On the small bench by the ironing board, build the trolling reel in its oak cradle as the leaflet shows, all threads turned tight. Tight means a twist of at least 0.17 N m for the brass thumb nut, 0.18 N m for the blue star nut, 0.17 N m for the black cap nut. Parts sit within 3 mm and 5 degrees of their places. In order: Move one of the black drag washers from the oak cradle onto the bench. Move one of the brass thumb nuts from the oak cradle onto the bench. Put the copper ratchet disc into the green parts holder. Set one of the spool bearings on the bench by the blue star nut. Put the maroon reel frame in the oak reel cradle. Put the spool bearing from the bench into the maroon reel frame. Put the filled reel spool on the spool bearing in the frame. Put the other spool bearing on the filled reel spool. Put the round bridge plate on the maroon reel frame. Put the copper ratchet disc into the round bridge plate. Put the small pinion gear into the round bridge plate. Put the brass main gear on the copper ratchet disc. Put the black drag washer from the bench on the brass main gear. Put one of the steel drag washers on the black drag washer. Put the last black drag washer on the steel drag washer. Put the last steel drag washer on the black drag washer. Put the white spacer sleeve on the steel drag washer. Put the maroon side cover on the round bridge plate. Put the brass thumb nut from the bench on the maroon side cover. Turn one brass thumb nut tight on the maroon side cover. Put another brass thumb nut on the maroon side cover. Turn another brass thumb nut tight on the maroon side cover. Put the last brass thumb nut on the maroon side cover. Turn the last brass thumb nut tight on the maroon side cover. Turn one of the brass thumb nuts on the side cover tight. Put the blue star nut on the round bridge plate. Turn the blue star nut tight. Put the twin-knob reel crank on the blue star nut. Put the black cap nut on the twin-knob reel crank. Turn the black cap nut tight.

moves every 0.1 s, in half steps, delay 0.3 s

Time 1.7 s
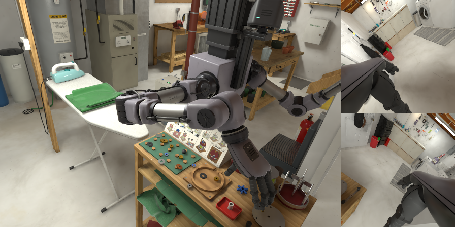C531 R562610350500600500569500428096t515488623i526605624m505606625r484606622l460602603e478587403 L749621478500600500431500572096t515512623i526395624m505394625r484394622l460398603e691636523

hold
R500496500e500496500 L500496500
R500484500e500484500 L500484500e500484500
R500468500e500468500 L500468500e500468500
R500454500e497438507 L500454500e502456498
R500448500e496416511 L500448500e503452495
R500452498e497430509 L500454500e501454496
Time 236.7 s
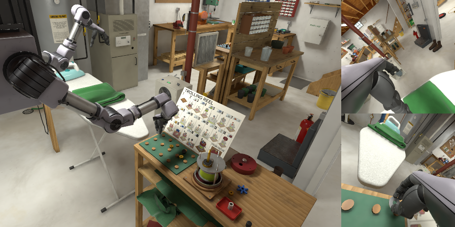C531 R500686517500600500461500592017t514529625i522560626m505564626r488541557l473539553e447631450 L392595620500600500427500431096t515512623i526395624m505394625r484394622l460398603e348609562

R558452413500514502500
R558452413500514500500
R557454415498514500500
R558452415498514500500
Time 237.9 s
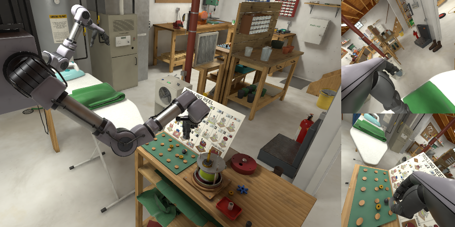C531 R535654464500600500491500600017t514529625i522560626m505564626r488543555l472541551e468626408 L393595620500600500427500431096t515512623i526395624m505394625r484394622l460398603e347609562

R558452415500514500500
R557456415500516500500
R553462420500514500500
R535494445500510500500
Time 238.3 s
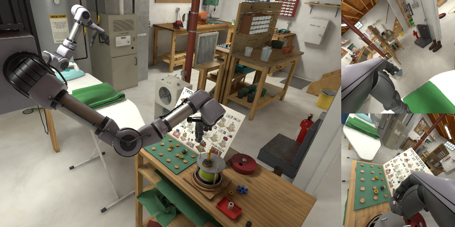C531 R546644446500600500502500600017t514529625i522560626m505563626r488543555l472541551e475617397 L393595620500600500427500431096t515512623i526395624m505394625r484394622l460398603e347609562

R516526475
R503530495
R500512500
R500500500
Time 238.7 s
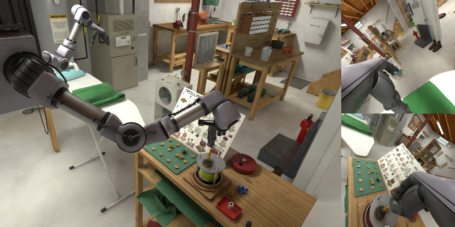C531 R556640433500600501510499599017t514529625i522560626m505563626r488543555l472541551e479608392 L393595620500600500427500431096t515512623i526395624m505394625r484394622l460398603e347609562

hold
hold
hold
hold
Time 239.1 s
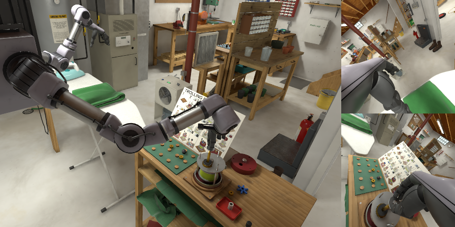C531 R556643432500600501510499599017t514529625i522560626m505563626r488543555l472541551e479608392 L393595620500600500427500431096t515512623i526395624m505394625r484394622l460398603e348609562

R500510500
R498520500502500500500
R498528500
R500530500
R500534500
R500536500
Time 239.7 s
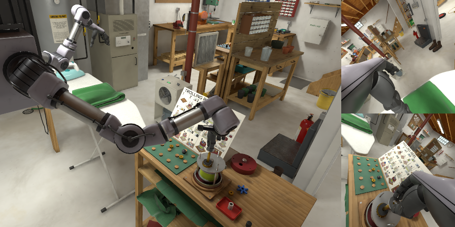C531 R556645432500600501510499599017t514529625i522560626m505564626r488543555l472541551e478609392 L393595620500600500427500431096t515512623i526395624m505394625r484394622l460398603e348609562

R500544500
R500552500
R500546500t502510497i500495498m500495498
R500530500r500500501
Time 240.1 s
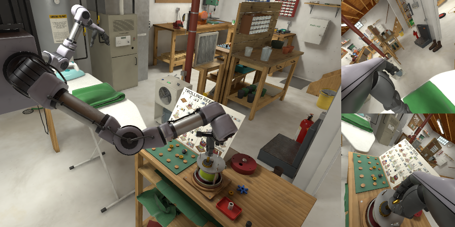C531 R556651432500600501510499599017t514529625i522560626m505563626r488543555l472541551e478611393 L393595620500600500427500431096t515512623i526395624m505394625r484394622l460398603e348609562

R500514500t502507498i500498499m500497499r500499503l500499501
Rt501502499i500503499m500501499r500499505l501498505
Rt501498500i501506500m500504500r500497507l500499506
Rt500497500i501507500m500504500r500499506l501498506
